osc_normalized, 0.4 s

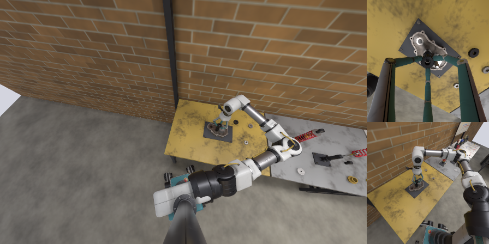R 408 -433 139, 1 -1 -100, -33 -94 0, 32, tips 0 -23 199, 19 11 199, -19 11 199. Base. Camera 71 -28 1071, 43 -11 -90, -27 -96 -1

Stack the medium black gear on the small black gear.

[-0.002, -0.005, -0.167, 0.000, 0.000, 0.000, 0.80, 0.000, 0.000, 0.000, 0.000, 0.000, 0.000, 0.000, 0.000, 0.000, 0.000, 0.000, 0.000]
